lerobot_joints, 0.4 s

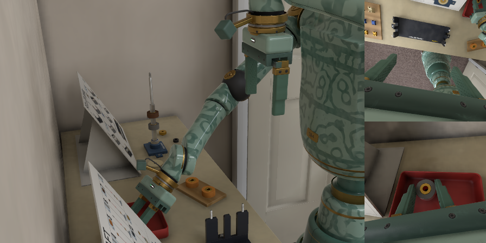R joints 63 -9 -92 27 29 -26 -113, 667 35 26, 72 25 -65, 33 -94 0, 38. L joints 123 57 -94 108 156 -128 100, 421 278 419, 1 -1 -100, 1 -100 1, 110. Torso joints 367. Base. Camera 722 959 671, -20 -91 -37, -97 23 -4
{"right_j1.pos": 62.6, "right_j2.pos": -9.1, "right_j3.pos": -91.8, "right_j4.pos": 27.0, "right_j5.pos": 28.9, "right_j6.pos": -26.1, "right_j7.pos": -112.6, "right_grip.pos": 35, "left_j1.pos": 122.6, "left_j2.pos": 56.7, "left_j3.pos": -94.0, "left_j4.pos": 108.3, "left_j5.pos": 155.9, "left_j6.pos": -128.2, "left_j7.pos": 99.7, "left_grip.pos": 100, "t1.pos": 366.6, "forward.pos": 0.0, "left.pos": 0.0, "turn_left.pos": 0.0}

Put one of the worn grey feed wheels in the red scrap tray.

{"right_j1.pos": 62.5, "right_j2.pos": -9.3, "right_j3.pos": -91.9, "right_j4.pos": 26.6, "right_j5.pos": 29.1, "right_j6.pos": -25.8, "right_j7.pos": -112.9, "right_grip.pos": 45, "left_j1.pos": 122.6, "left_j2.pos": 56.8, "left_j3.pos": -94.0, "left_j4.pos": 108.3, "left_j5.pos": 155.9, "left_j6.pos": -128.2, "left_j7.pos": 99.7, "left_grip.pos": 100, "t1.pos": 366.7, "forward.pos": 0.1, "left.pos": 0.2, "turn_left.pos": 0.0}
